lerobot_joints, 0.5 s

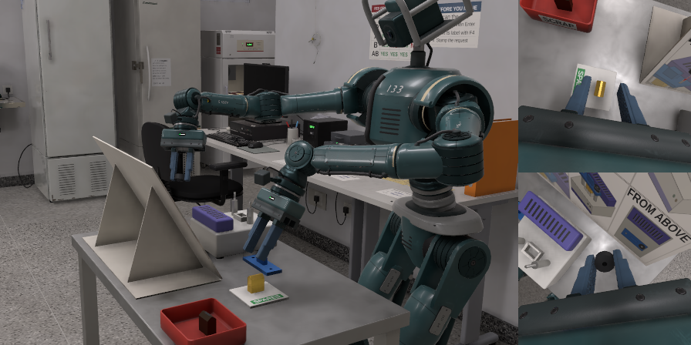R joints 82 20 -71 55 -91 77 -36, 641 -87 159, 16 40 -90, 93 -37 0, 26. L joints 75 61 -85 107 -128 71 68, 540 317 94, 50 13 -85, 27 -96 1, 40. Torso joints 428. Base. Camera 820 1393 503, -25 -94 -22, -97 25 1
{"right_j1.pos": 82.0, "right_j2.pos": 19.6, "right_j3.pos": -71.4, "right_j4.pos": 54.9, "right_j5.pos": -90.8, "right_j6.pos": 77.4, "right_j7.pos": -36.0, "right_grip.pos": 24, "left_j1.pos": 75.2, "left_j2.pos": 60.6, "left_j3.pos": -84.7, "left_j4.pos": 106.5, "left_j5.pos": -127.9, "left_j6.pos": 70.8, "left_j7.pos": 68.3, "left_grip.pos": 37, "t1.pos": 428.0, "forward.pos": 0.0, "left.pos": 0.0, "turn_left.pos": 0.0}

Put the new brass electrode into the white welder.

{"right_j1.pos": 82.0, "right_j2.pos": 19.6, "right_j3.pos": -71.4, "right_j4.pos": 54.9, "right_j5.pos": -90.8, "right_j6.pos": 77.4, "right_j7.pos": -36.0, "right_grip.pos": 17, "left_j1.pos": 73.3, "left_j2.pos": 60.3, "left_j3.pos": -85.3, "left_j4.pos": 105.8, "left_j5.pos": -129.6, "left_j6.pos": 69.1, "left_j7.pos": 69.1, "left_grip.pos": 29, "t1.pos": 428.0, "forward.pos": 0.0, "left.pos": 0.0, "turn_left.pos": 0.0}
